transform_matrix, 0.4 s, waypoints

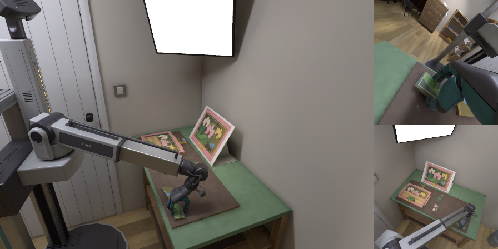R 613 -257 28, 0 0 -100, -100 -2 0, 45, tips 15 19 121, 23 80 123, 6 79 122, -8 30 72, -17 30 62. Base. Camera 491 -1055 868, 18 89 -42, 98 -20 0
matrix: 0.021 -1.000 -0.001 0.613 -1.000 -0.021 0.003 -0.257 -0.003 0.000 -1.000 0.028; gripper: 0.045; thumb: 0.015 0.019 0.121; index: 0.023 0.080 0.123; middle: 0.006 0.079 0.122; ring: -0.008 0.030 0.072; little: -0.017 0.030 0.062
base: 0.000 0.000 0.000

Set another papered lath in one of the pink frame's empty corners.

matrix: 0.110 -0.994 0.000 0.607 -0.994 -0.110 0.004 -0.236 -0.003 0.000 -1.000 0.068; gripper: 0.030; thumb: 0.016 0.032 0.118; index: 0.023 0.073 0.123; middle: 0.006 0.070 0.121; ring: -0.008 0.028 0.067; little: -0.016 0.030 0.059
